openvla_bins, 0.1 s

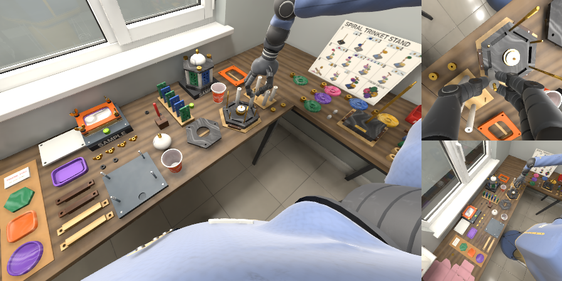R 218 -237 794, -8 56 82, -100 -6 -6, 11, tips 0 -17 176, 15 16 178, -15 18 177. Base. Camera 649, 0 -56 -83

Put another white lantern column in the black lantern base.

130 119 116 128 128 128 32 128 126 128 128 130 128 128 130 128 128 128 128
